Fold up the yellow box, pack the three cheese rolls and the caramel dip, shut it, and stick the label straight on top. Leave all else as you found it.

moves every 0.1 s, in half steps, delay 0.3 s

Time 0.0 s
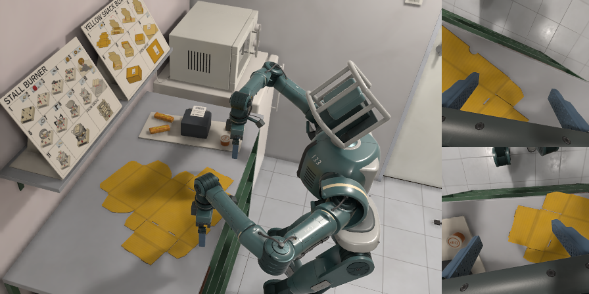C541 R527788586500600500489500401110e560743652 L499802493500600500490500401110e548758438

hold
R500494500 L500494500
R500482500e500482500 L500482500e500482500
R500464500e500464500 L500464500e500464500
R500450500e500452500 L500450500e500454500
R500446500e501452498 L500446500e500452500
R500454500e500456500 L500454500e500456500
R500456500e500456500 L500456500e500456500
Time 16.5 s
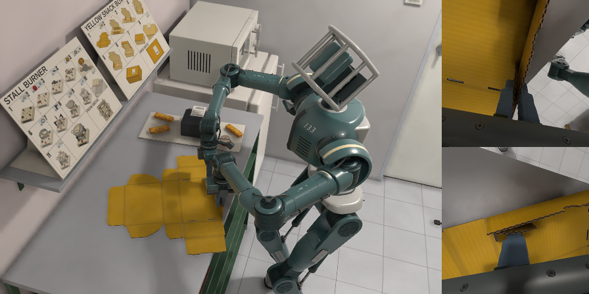C541 R503820576504597475516474405000e521752661 L512820539500600499599500517009e546755473

L500500500500500500500
hold
hold
hold
R479490511 L498500499500500500521
R456478522500500500514 L498496499500500500532
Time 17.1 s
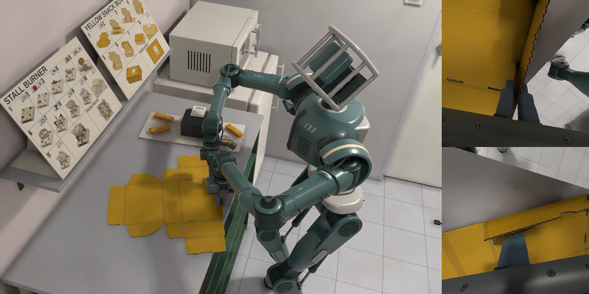C541 R505820575504597474516474405000e521753661 L512820539500600499599500516009e546755473

R444464526 L494472500503500499500
R444458524502500501523 L486450497503504499524
R432468528504500501500 L473446481501524503500
R420488539508500501511 L462464469502546505504
R404506548512500502500 L458482459504560506500
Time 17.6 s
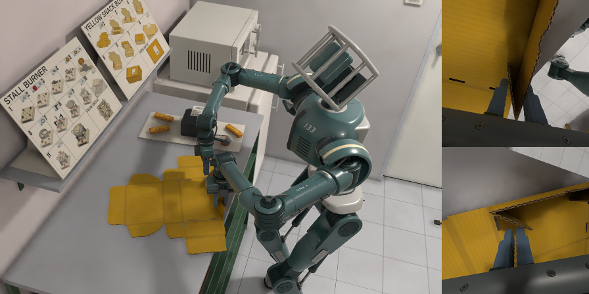C541 R499817578505597474516474405006e521751662 L512820539500600499599500516024e546754473

R398520552514500503504 L458496457504566506496
R399538548512500502500 L459502455502568505500
R409552539510500502500 L456502456502568505497
R433560520 L456502456504568506500
R458556504 L459502455504568506500
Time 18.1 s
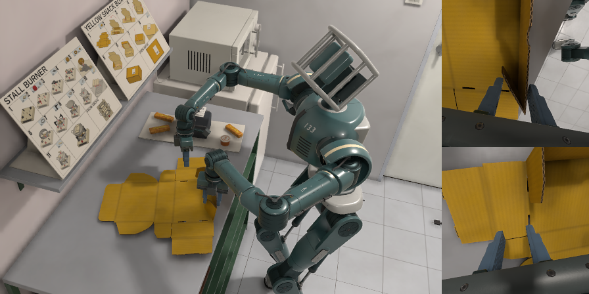C541 R476814589504598482517481403034e519750658 L503810531497600503597503477039e549750468

R482536498 L461502456504570506500
R494514500501502503500 L459504455502570507500
L456508456502568507500
L450516456504566506497
L442540460502556505497
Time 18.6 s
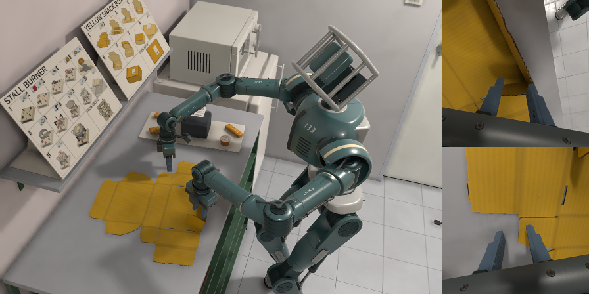C541 R461826594504599486517485403034e516757648 L493811519496600509566509426036e552752465

L438560467501542504500
L448572479499524502500
L462570488
L476564491
L485538499
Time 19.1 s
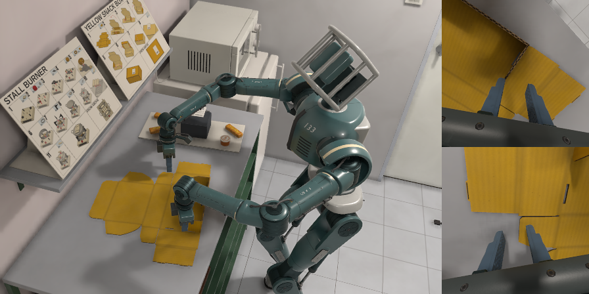C541 R461826594502599486516486402034e517756648 L479817508497599514521514403033e549756470

hold
hold
hold
hold
L502498501
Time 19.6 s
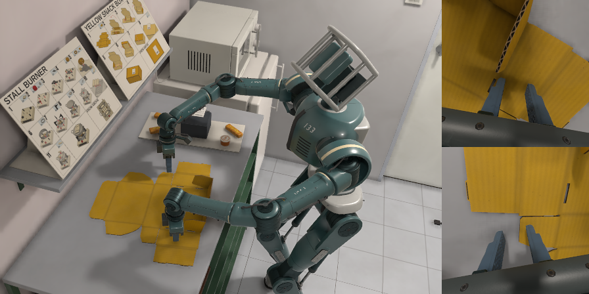C541 R460826594502599486516486402034e516757648 L473826507498599514517514402033e545761475

R500502500 L502496501
R498502499
hold
hold
R498502476500512500500 L496502501500514500500
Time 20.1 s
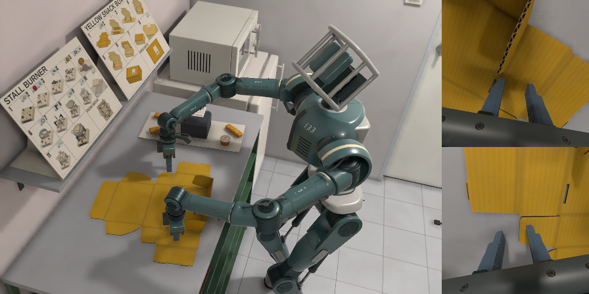C541 R461826594502599486516486402034e517757648 L474826507497599514517514402033e545760475

R494504453500524500500 L490504498500526500500
R492508440500532500500 L486506497500532500500
R493508442500532500500 L486508497500532500500
R496518458500524500500 L490516498500524500500
R497524478500512500500 L497522501500512500500
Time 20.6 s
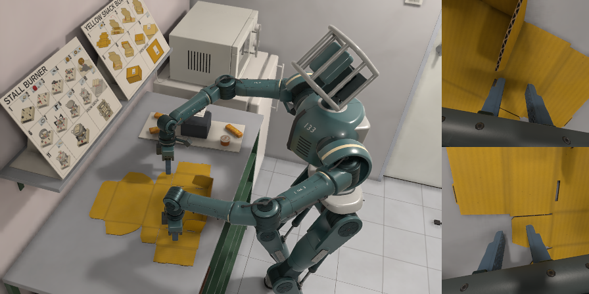C541 R460827589501599486508486401034e516757644 L473826507499599514508514401033e544760477

R501520498500498500500 L517518511500498500500
R507514505500486500500 L539512521500488500500
R509514510498482499500 L556512527501482498500
R510514512498480499500 L565512532501480496500
R511514517500480500500 L567512533504478495500
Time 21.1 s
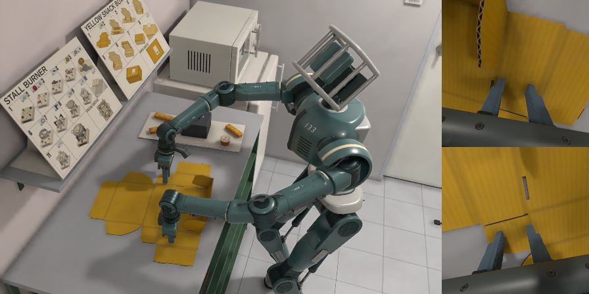C541 R459829581499599487492487401034e515759636 L472828506500599514492514401033e543762480

R512514519501480498500 L565512532504478495500e526500465
R512514519501480496500 L562512529501480496500e524496468
R512512519501482496500 L556508527501482496500
R506500517501488498500e503490516 L529492513
R503486516 L494476493
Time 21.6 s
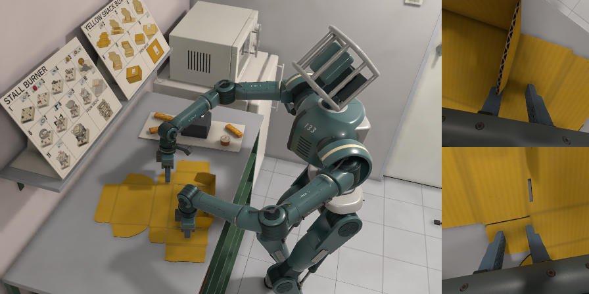C541 R460829582499599486507486401033e515759639 L483828512497599513507513401033e550761469

R496480528 L450474473
R494482540 L425488462
R492494546 L423500461
R494500538 L436502466
R498502523 L461502479
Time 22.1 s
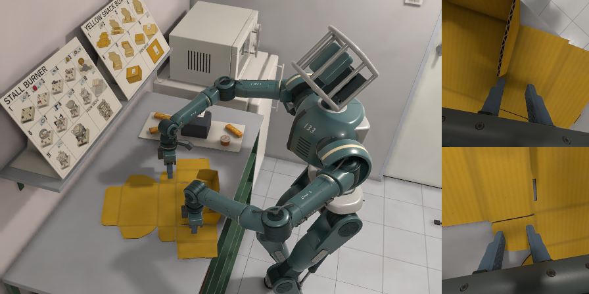C541 R462827587502599486517486402034e515756643 L487825514498599513516514402033e551759467

R499500508
R500500500
L501500498
hold
hold
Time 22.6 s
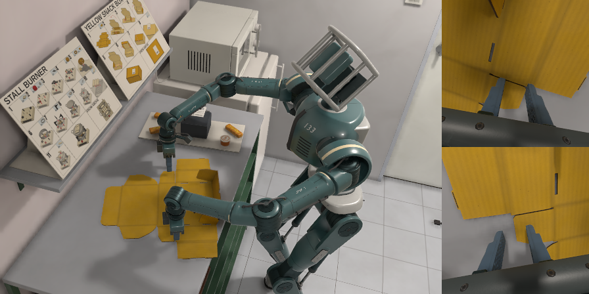C541 R461826594502599486517486402034e516756648 L474825507498599514516514402033e545760475

hold
R502500501
hold
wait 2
R500506494500506500500 L487506495500504500500
R500514487500512500500 L473512488500508500500
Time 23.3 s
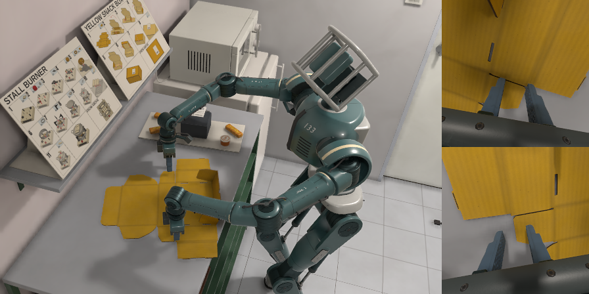C541 R461826594502599486517486402034e517756648 L474825507498599514516514402033e545760475

R502520484500512500500 L466516488500510500500
R500520487500510500500 L468518488500510500500
R501516492 L480518497
R500514494 L492520504499504502500
R502514490 L497514509
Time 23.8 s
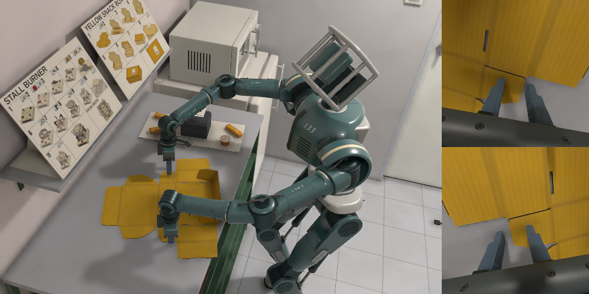C541 R461829592501599486510486402034e516757647 L469827504499599514511514402033e543761480

R503514486 L498512512
R502512482 L496512516
R504510478 L497510520503500499500
R503502480 L497502520
R504492484 L498490516
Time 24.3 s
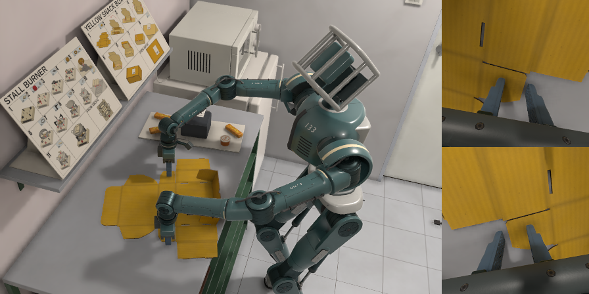C541 R461830591501599487508487401035e516758645 L467829504499599513509513401034e541762485

R502478488 L498478512
R502464484 L498466516
R503456474 L499456527
R503452463 L499452538
R506452443 L496452556
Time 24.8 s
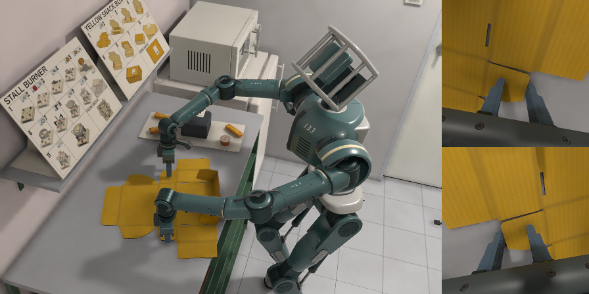C541 R461827589501599488508488401035e516757644 L467827506499599512509512401034e540761485

R508456426492498499500 L496458575508502501500
R509476412484498498500 L495476590516502502500
R510502408475498497500 L493500593525502501500
R509528412468498495500 L494526587532500501500
R508548426466498494500 L494546574534500500500
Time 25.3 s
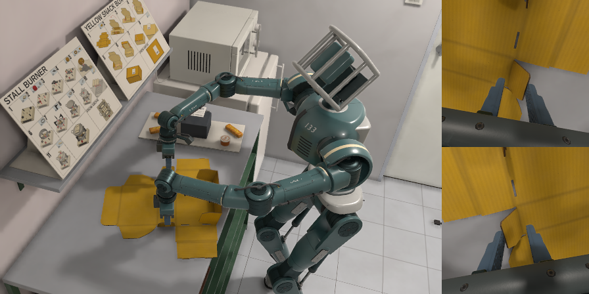C541 R462815581501599487508487401035e515751640 L466814515498599513509513401034e539755487

R507562447472500496500 L497558550528500500503
R502560465477500498500 L498560533521500501500
R503538475485500499500 L499540525516500504500
R504532484492500499500 L500532517510500502500
R502522490496500501500 L498522510
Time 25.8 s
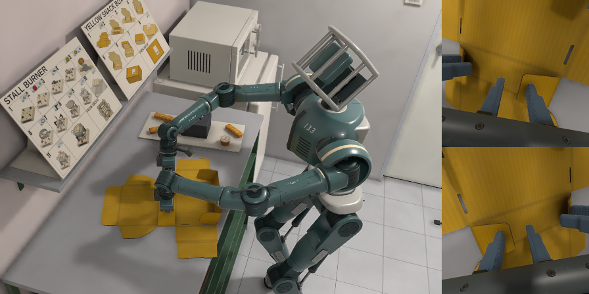C541 R464821560503592462508462408034e515759634 L464820535498592538508538408035e537761492

R498506499 L499504502500500500500
R497484514508500501500 L500482487492500499500
R496456533519500501500 L501456468482500498500
R496432552529500502500 L504432448471500498500
R498426563535500502500 L509428435465500498500
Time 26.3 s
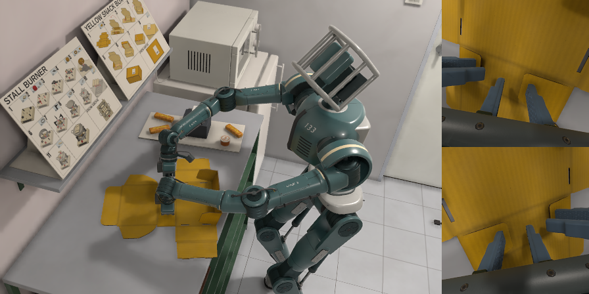C541 R464825558503590457508457410034e515763633 L464825538496590543508543410035e538766494

R506444583533500502500 L519444420467500498500
R517466600525500501500e508456567 L531466403473500499500
R535492607515500501500 L552492400
R549504603 L567506405496500499500
R559518600 L574520410
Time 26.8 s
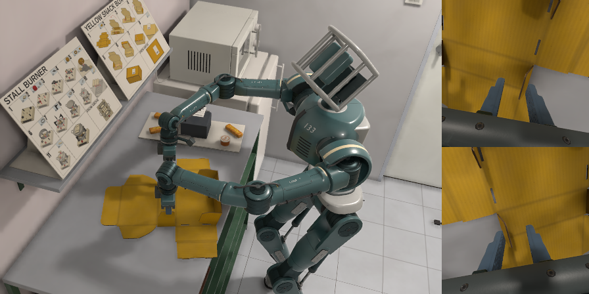C541 R464810574502598482508482402034e514751637 L467810521498598518508518402035e538754488

R557526600 L573524412
R554544590 L568542420
R548560579 L560560430
R539564561 L546564444
R527554544 L533552461
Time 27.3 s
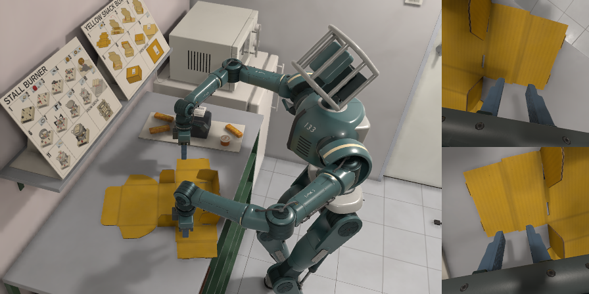C541 R477813601501599486508486401034e522748664 L485813497498599514508514401035e553754464

R514532524 L520532480
R505510508 L507512494
hold
hold
hold
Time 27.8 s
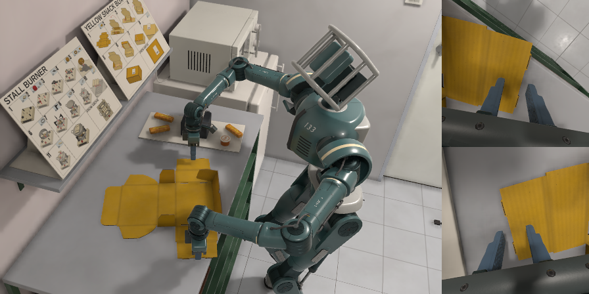C541 R485826613501599486509486401034e530753677 L494825487499599514509514401035e565758454

hold
L500498500
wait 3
R499514497 L499512502
R500528494e496504494 L496526505
R501532492 L497530508e491506507
